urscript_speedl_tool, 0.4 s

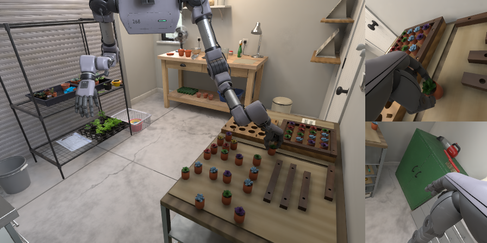R -434 408 919, -1 100 0, 6 0 -100, 96, tips 15 -12 123, 26 105 124, 5 106 125, -16 106 122, -40 102 103. L 405 575 823, 0 100 0, -95 0 -31, 16, tips 14 -25 124, 22 -68 125, 5 -44 70, -11 -40 62, -27 -38 56. Base. Camera 622, -1 46 89, 100 2 0

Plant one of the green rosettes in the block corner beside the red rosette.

speedl(in_tool([0.000, 0.000, 0.000, 0.00, 0.00, 0.00]), a=5) # right
rq_move(0) # right
set_thumb([0.000, 0.000, 0.000]) # right
set_index([0.000, 0.000, 0.000]) # right
set_middle([0.000, 0.000, 0.000]) # right
set_ring([0.000, 0.000, 0.000]) # right
set_little([0.000, 0.000, 0.000]) # right
speedl(in_tool([-0.024, -0.019, -0.141, 0.00, 0.00, 0.00]), a=5) # left
rq_move(253) # left
set_thumb([0.000, 0.000, 0.000]) # left
set_index([0.000, 0.000, 0.000]) # left
set_middle([0.000, 0.000, -0.008]) # left
set_ring([0.000, -0.001, -0.007]) # left
set_little([0.000, -0.001, -0.007]) # left
set_base([0.000, 0.000, 0.000])
